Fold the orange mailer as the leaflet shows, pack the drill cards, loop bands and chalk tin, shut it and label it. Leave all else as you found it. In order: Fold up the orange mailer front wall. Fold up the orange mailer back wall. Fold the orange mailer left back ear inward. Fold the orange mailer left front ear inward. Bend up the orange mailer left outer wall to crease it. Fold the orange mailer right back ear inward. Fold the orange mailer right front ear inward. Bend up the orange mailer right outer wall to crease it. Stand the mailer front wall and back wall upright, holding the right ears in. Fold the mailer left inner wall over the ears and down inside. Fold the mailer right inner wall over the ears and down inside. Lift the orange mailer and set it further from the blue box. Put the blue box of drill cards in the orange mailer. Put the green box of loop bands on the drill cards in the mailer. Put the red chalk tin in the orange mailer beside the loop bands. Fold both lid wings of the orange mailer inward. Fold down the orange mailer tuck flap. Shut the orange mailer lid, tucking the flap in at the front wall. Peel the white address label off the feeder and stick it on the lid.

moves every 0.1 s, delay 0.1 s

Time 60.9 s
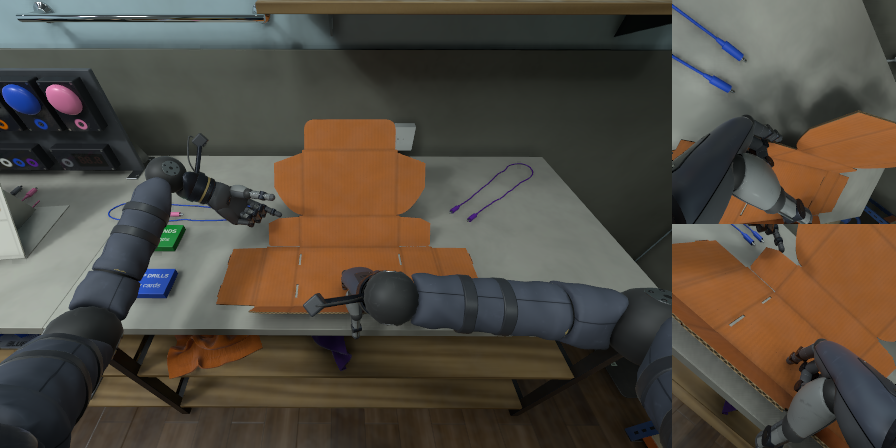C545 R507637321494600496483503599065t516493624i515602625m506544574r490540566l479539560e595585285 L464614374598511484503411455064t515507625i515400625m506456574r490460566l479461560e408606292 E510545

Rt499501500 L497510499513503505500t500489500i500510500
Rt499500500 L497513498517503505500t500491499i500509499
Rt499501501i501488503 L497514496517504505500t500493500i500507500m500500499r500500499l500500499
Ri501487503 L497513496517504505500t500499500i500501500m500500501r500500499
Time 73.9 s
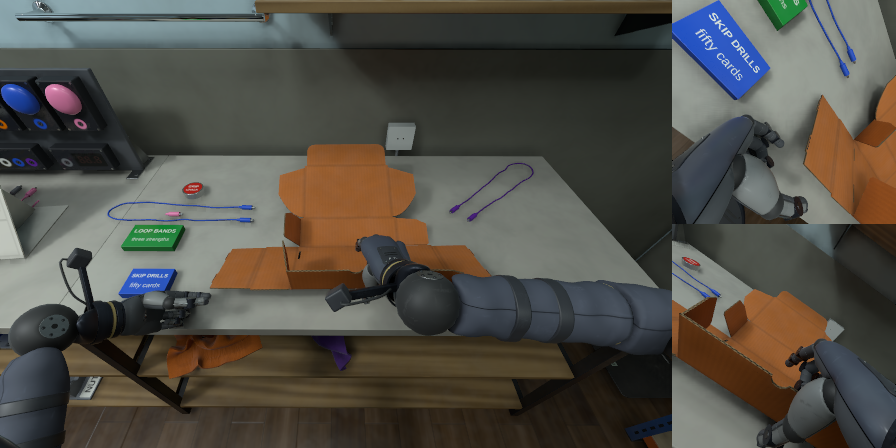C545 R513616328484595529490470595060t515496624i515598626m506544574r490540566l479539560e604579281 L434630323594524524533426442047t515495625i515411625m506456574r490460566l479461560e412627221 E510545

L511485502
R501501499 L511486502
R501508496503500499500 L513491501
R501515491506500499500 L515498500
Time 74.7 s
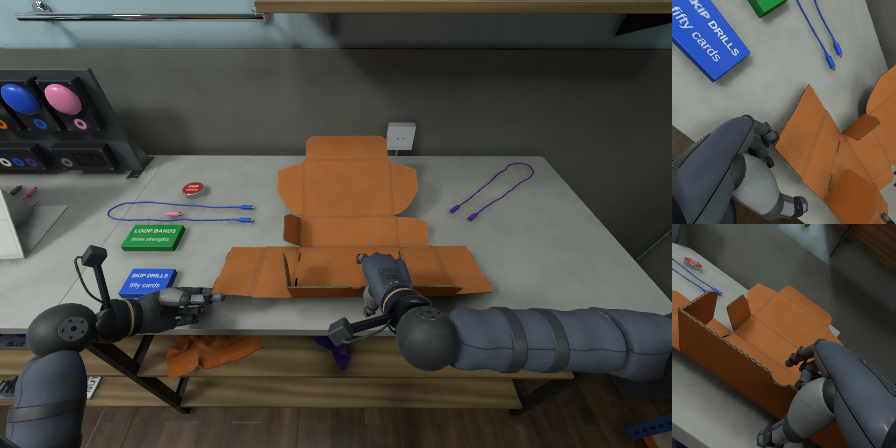C545 R513623325485591538489461591058t515497625i515596626m506544574r490540566l479539560e605586277 L443627322594523526534428440047t515495625i515411625m506456574r490460566l479461560e416628219 E510545

R507510496482499497500t500502500i500499500m500500499r500500501l500500499e503485505
R507511496481499496500t500503500i500498500m500499500r500500501l501500500
R508510495481499496500t500502499i500499499m500500501
R508510495482499496500t500503499i500498499
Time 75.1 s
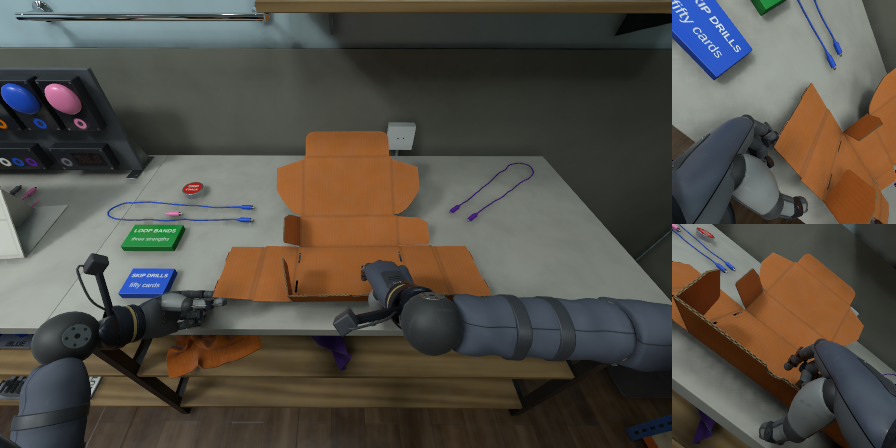C545 R517628321489598515486483598049t515503625i515591626m506543574r490540566l479539559e606581278 L443628322594523526534429438047t515495625i515411625m506456574r490460566l479461560e418628218 E510545

R508510495482499496500t500503500i500497500r500500499
R507511495483499497500t500513500i501487500m500500497r500500497l500500498
R504514497489500498500t499500500i500499500m500500499r500500499l499500500
R502516499t500496500r500500501l500500501 L502497500501500500500
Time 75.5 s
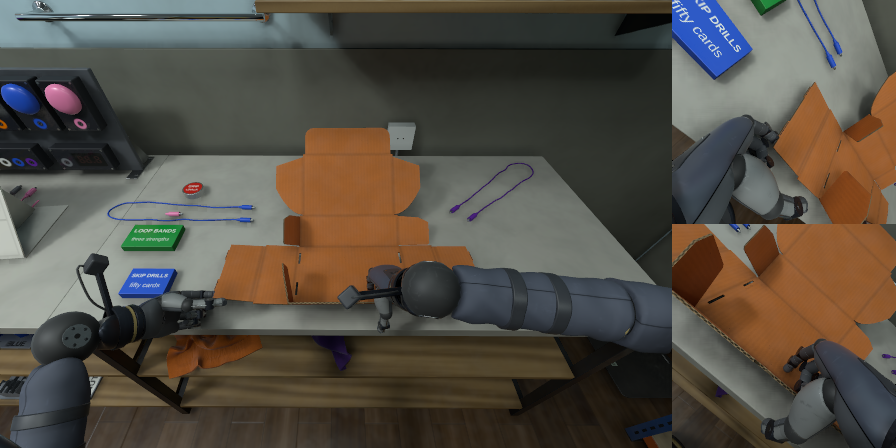C545 R520633318495599489485510598040t515509624i515585626m506544574r490540565l479539559e606578280 L443628322594523526534429438047t515495625i515411625m506456574r490460566l479461560e418628218 E510545

R500511499i499507500l500500501 L508485499507500500500
R501510498i500509500m500500501 L516474498514499499500e504497487
Ri500510500 L525474500516500499500e501496485
Ri500511500 L532478502514502499500i501502501e499496490
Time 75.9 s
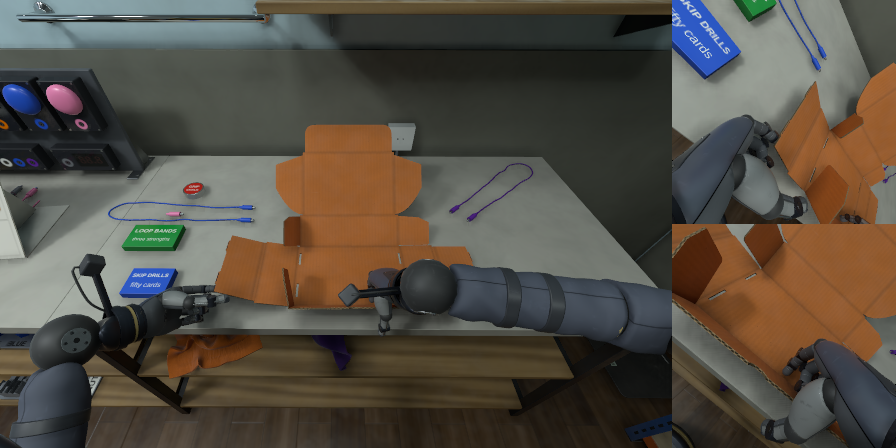C545 R520635318495599487485512598042t515506625i515582625m506544574r490540566l479539560e606579280 L446622322594519529535436431047t515495625i515410625m506456574r490460566l479461560e419628216 E510545

Ri500512500 L537485505513505499500e505500498
Ri501513500 L540493507513507500500e502502504
Ri501514500 L540500508512509502500e493502509
Ri501515500 L537506509511511503500t500501500i500499500
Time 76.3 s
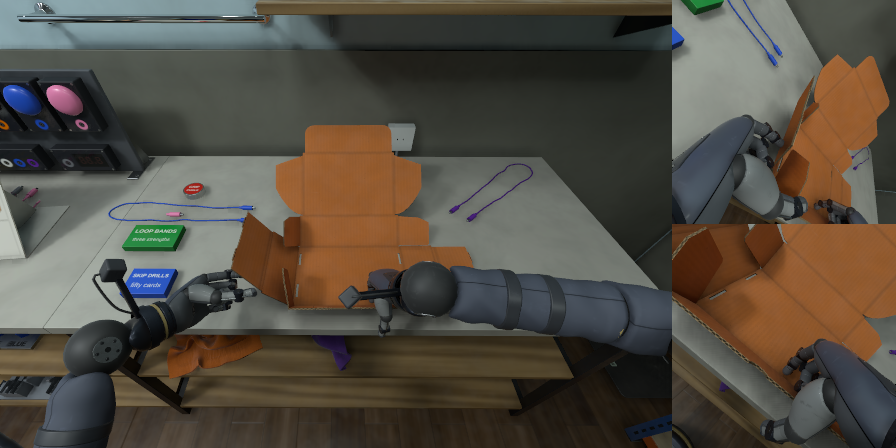C545 R520635318495599488485511598043t515505624i515583625m506544574r490540566l479539560e606580280 L461615323596513526529452417047t515495625i515411626m506456574r490460566l479461560e419627215 E510545

Ri500515499 L534510510510512502500t500492500i500508500m500500499r500500499l500500499
Ri501516499 L531511510507511502500t501477499i501522499m500500497r500500497l501500497
Ri501517498 L529509511497508502500t503463494i503536494
Ri501518498 L523506510490504501500t500509499i499492499m500500501r500500501l500500501
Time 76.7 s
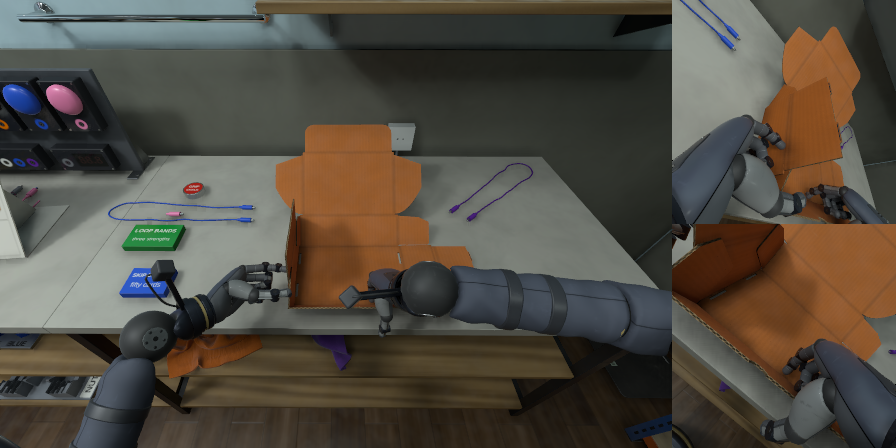C545 R520635318495599488485511598043t515505624i515583626m506544574r490540566l479539560e606579280 L477618326598513512516466407034t515486625i516419626m506456573r490460565l479461559e418629222 E510545

Ri501519498 L504502503498500500500t499522501i498477500
Ri501519498 L484499495508498499500t498511502i497483502
Ri501519498 L472495492504494499500t499504500i498488499m500500501
L466492493495490498500t500506500i499489499
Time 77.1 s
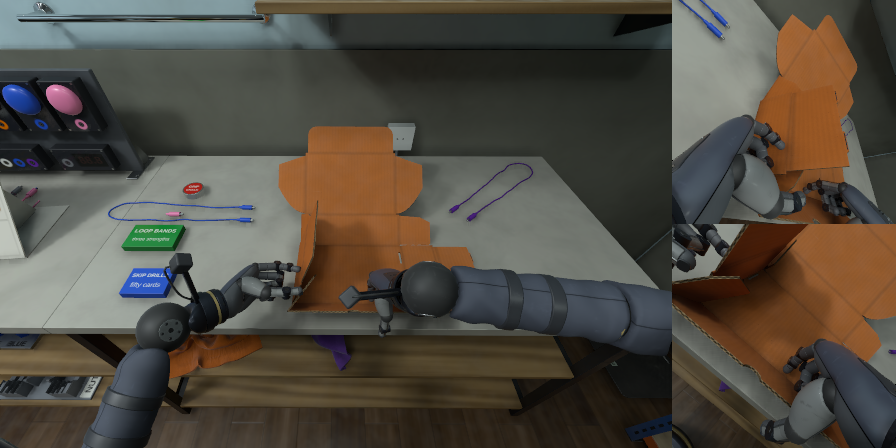C545 R520635318494599488485511598045t515505624i515587626m506544574r490540566l479539560e605579280 L479619326599514510514465407040t515490625i515413625m506456574r490460566l478461560e418629224 E510545

L460496495490489497500i500489499
Ri500512498 L458503496490491497500i501496500
L472504498495495498500i501505501
Ri500506498 L490502500498498500500i501507501
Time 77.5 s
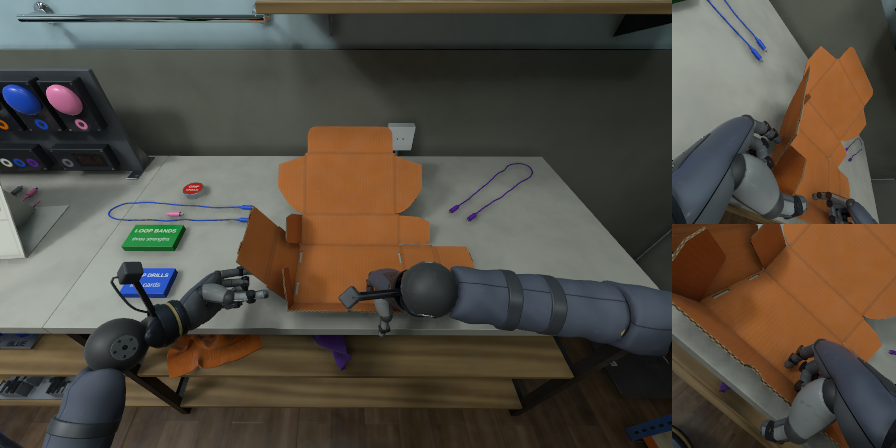C545 R520635318494599488485511598049t515505624i516595625m506544574r490540566l479539560e605579280 L462617323597512523526456414050t515495625i514403625m506456574r490460566l478461560e414625215 E510545

Ri500503499 Li501506501
Ri500500499 L501500502500500500500i500503500
Ri500498500
Ri499496501 L500501502
